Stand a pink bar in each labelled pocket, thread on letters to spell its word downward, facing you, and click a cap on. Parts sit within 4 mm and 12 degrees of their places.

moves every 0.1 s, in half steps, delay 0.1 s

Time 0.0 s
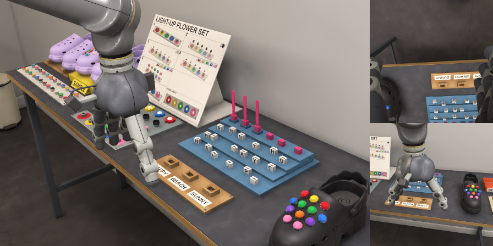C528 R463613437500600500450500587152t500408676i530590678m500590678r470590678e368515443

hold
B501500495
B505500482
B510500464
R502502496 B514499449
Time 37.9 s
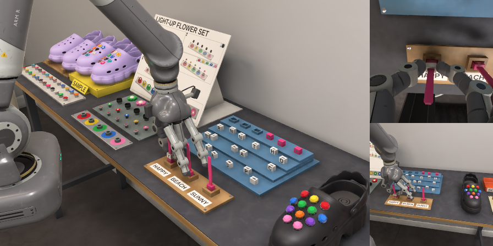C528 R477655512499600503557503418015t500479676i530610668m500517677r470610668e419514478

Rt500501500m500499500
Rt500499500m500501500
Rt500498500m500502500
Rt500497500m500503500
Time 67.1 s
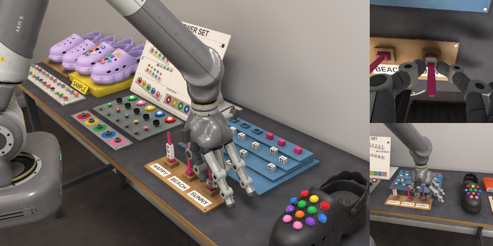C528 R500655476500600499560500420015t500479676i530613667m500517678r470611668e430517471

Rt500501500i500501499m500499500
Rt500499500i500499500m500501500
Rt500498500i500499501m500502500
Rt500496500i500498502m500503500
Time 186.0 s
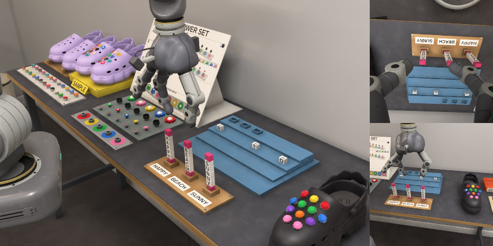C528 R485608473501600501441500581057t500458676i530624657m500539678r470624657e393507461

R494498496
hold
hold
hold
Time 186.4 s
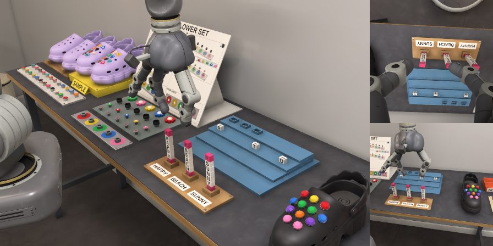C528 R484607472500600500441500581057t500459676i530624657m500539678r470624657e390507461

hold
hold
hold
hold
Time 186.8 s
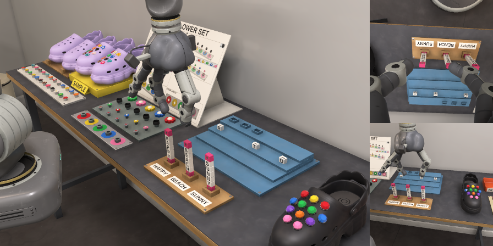C528 R484607472500600500441500581057t500459676i530624657m500539678r470624657e390507461

hold
hold
hold
hold
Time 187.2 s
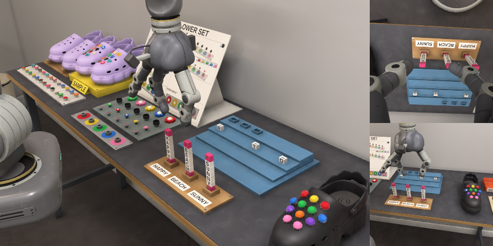C528 R484607472500600500441500581057t500459676i530624657m500539678r470624657e390507461

done
